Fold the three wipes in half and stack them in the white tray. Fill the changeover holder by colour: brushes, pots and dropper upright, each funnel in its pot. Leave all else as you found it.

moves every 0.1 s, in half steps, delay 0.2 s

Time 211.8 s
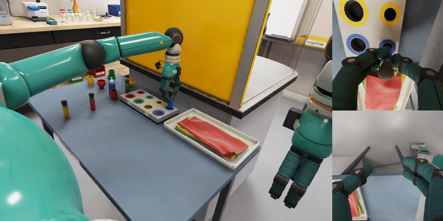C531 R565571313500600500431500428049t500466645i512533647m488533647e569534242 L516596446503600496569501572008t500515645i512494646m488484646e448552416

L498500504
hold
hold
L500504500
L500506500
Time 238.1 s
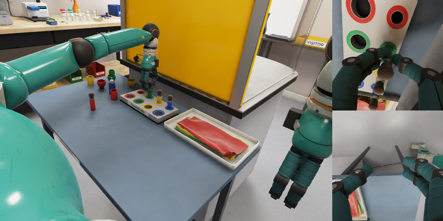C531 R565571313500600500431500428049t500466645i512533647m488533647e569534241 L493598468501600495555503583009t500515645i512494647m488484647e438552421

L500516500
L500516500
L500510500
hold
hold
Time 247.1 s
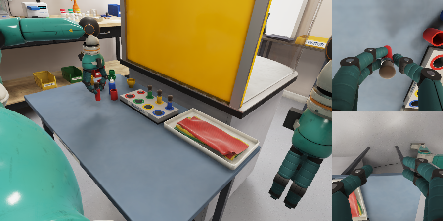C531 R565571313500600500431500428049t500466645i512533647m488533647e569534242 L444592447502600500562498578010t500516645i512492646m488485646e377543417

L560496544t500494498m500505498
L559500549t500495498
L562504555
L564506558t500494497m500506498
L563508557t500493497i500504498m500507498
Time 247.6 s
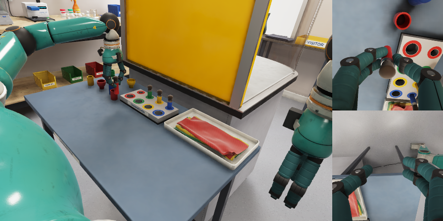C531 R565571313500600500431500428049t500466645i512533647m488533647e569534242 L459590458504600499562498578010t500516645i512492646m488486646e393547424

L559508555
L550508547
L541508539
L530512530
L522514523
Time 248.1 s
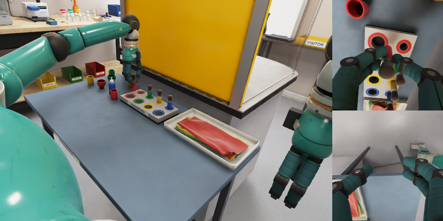C531 R565571313500600500431500428049t500466645i512533647m488533647e569534242 L477592474504600499562498578009t500516645i512492646m488486646e422550425

L518516519t500494498i500503499m500506498
L513516513t500495499i500502499
L505510506
hold
hold
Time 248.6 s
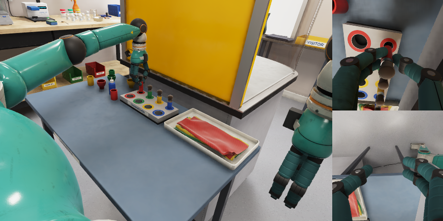C531 R565571313500600500431500428049t500466645i512533647m488533647e569534242 L482595478505600499562498578010t500516645i512492646m488486646e431551423

hold
L500502503
L500504503499500498500
L498504501
L500506500
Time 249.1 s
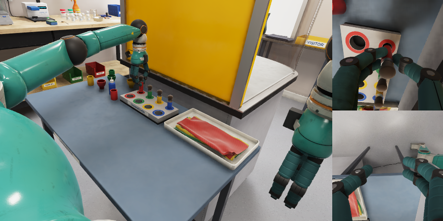C531 R565571313500600500431500428049t500466645i512533647m488533647e569534242 L482596479505600500562497578010t500516646i512492646m488486646e432551423

L500506500
L500506500
L500506500
L500508500
L500514500
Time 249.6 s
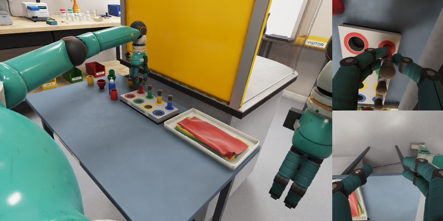C531 R565571313500600500431500428049t500466645i512533647m488533647e569534242 L482597479505600499562497578010t500516646i512492646m488486646e432552423

L500518500498500501500t500494498
L502520499i500502500
L500516500t500495498
L500510500
hold
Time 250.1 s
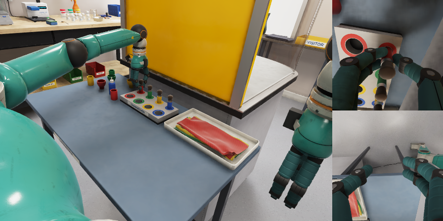C531 R565571313500600500431500428049t500466645i512533647m488533647e569534242 L482601479505600499562498578010t500516646i512492646m488486646e432554423

hold
hold
Lt500497499i500501500m500503499
Lt500499500i500500501m500501500
Lt500502500i500498500m500498500
Lt500503500i500497500m500497500
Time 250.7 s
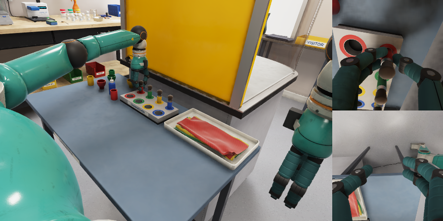C531 R565571313500600500431500428049t500466645i512533647m488533647e569534242 L482602479505600499562498578010t500516646i512492647m488486646e432554423

Lt500504500i500496500m500496500
Lt500507500i500487500m500492500
Lt500509500i500484500m500491500
Lt500506500
Li500493500
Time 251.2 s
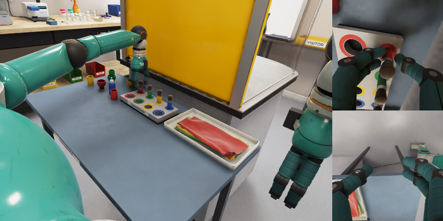C531 R565571313500600500431500428049t500466645i512533647m488533647e569534242 L482602479505600499562498578024t500522646i512484647m488479647e432554423

Lm500499500
hold
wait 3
L500484500
L500468500
L500462500
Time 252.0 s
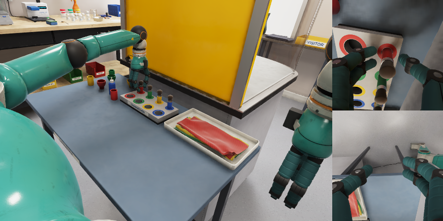C531 R565571313500600500431500428049t500466645i512533647m488533647e569534242 L482602479505600499562498578035t500527646i512474647m488474647e432553423

L500464500t500501500i500499500m500499500
L499462498500500503500
L495462497502500506500t500502500i500498500m500498500
L491468495502500506500
L485474492502500506500t500502500i500498500m500498500
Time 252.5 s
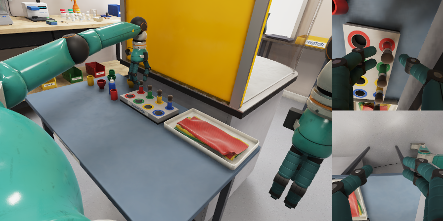C531 R565571313500600500431500428049t500466645i512533647m488533647e569534242 L482592479504600499562498578037t500527646i512474647m488474647e434549422

L471486488501502504500
L455496480498506501500t500502500i500498500m500498500
L434500474499508498500
L423498470500508500500t500502500i500498500m500498500
L423498473500508500500
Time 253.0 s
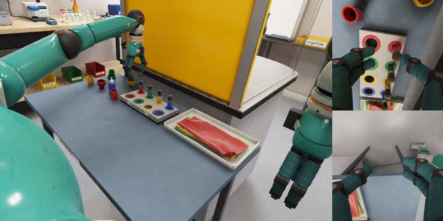C531 R565571313500600500431500428049t500466645i512533647m488533647e569534241 L473587475500600500565500576042t500530646i512471647m488471647e418547425

L434502480497508500500
L450510490497504500500
L463520497
L472530500
L477536504
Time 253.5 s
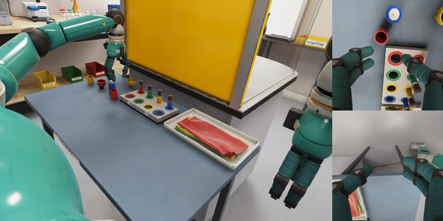C531 R565571313500600500431500428049t500466645i512533647m488533647e569534241 L456588470500600500569499573045t500532646i512470647m488470647e398548425

L487526503
hold
L500500500
hold
L498502501
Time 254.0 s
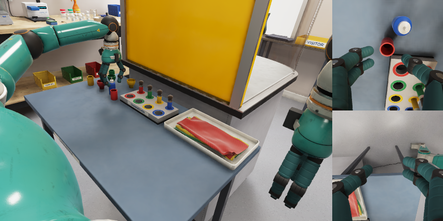C531 R565571313500600500431500428049t500466645i512533647m488533647e569534241 L452594471500600500569500573045t500532646i512470647m488469647e395549424

L498510501
L498520501t500499500m500501500
L500524500
L500524500i500501500
L500520500
L500518500t500499500i500502500m500501500
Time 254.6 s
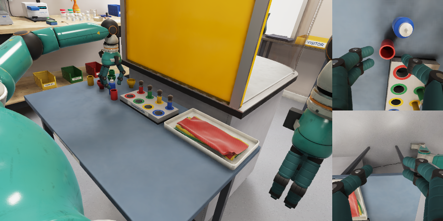C531 R565571313500600500431500428049t500466645i512533647m488533647e569534242 L451598471500600500569500573044t500531646i512470647m488470647e394551424

L500518500
L500518500t500498499
L500516500m500501500
L500514500
L500508500
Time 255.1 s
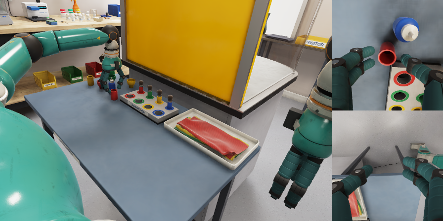C531 R565571313500600500431500428049t500466645i512533647m488533647e569534242 L451603471500600500569500573041t500529646i512471647m488471647e394553424

hold
hold
Lt500497501i500505500m500505500
Lt500496501i500506500
Lt500496501i500506500m500506500
Lt500494500i500506500m500506500
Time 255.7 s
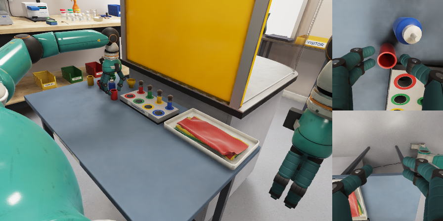C531 R565571313500600500431500428049t500466645i512533647m488533647e569534242 L452605471500600500569500573039t500528645i512472647m488472647e394553424

Lt500494500i500506500m500506500
Lt500494500i500506500m500506500
Lt500499499i500506499m500501499
Lt500497499i500502499m500503499
Lt500493497i500503498m500505498
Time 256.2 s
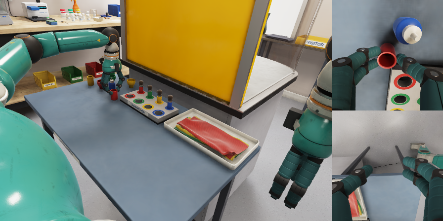C531 R565571313500600500431500428049t500466645i512533647m488533647e569534242 L452605471500600500569500573025t500522646i512481647m488479647e394553424

Lt500489497i500505498m500507498
Lt500490497
hold
Lm500508498
hold
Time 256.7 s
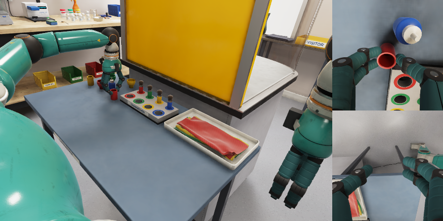C531 R565571313500600500431500428049t500466645i512533647m488533647e569534242 L451605471500600500569500573023t500521646i512482646m488479647e394553424

hold
L502488499
L502476499i500506498
L502472499m500509497
L503472497500498500500t500491497
L507470496500488500500e506484501
L512470495500478500500
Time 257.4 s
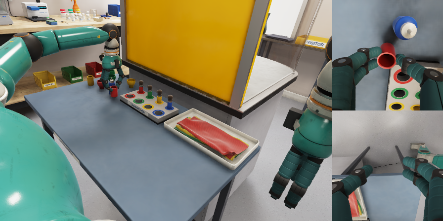C531 R565571313500600500431500428049t500466645i512533647m488533647e569534242 L452599470500600500568500573023t500521646i512482646m488479647e394551424

L516472494500474500500
L518480493500474500500
L520488493500472500500
L519498495499470498500
L520502496500470497500
